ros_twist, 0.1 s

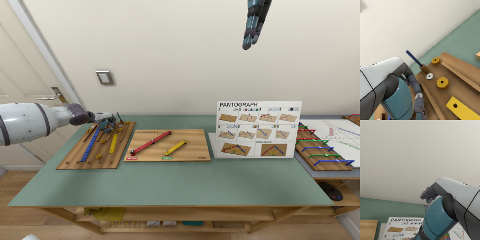R 689 -14 528, 0 0 -100, 99 -11 0, 119, tips 21 -14 152, 30 130 154, 6 130 155. L 602 673 8, 6 3 -100, -98 -20 -6, 4, tips 24 -40 133, 27 -73 136, 8 -55 84. Base. Camera 210 30 570, 72 27 -63, 35 -94 0

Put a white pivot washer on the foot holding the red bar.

right_twist: {linear: {x: 0.000, y: 0.000, z: 0.000}, angular: {x: 0.00, y: 0.00, z: 0.00}}
right_gripper: {position: 0.119}
right_thumb: {thumb_x: 0.000, thumb_y: 0.000, thumb_z: 0.000}
right_index: {index_x: 0.000, index_y: 0.000, index_z: 0.000}
right_middle: {middle_x: 0.000, middle_y: 0.000, middle_z: 0.000}
left_twist: {linear: {x: 0.000, y: 0.000, z: 0.000}, angular: {x: 0.00, y: 0.00, z: 0.00}}
left_gripper: {position: 0.000}
left_thumb: {thumb_x: 0.000, thumb_y: 0.000, thumb_z: 0.000}
left_index: {index_x: 0.000, index_y: 0.000, index_z: 0.000}
left_middle: {middle_x: 0.000, middle_y: 0.000, middle_z: 0.000}
cmd_vel: {linear: {x: 0.000, y: 0.000}, angular: {z: 0.00}}
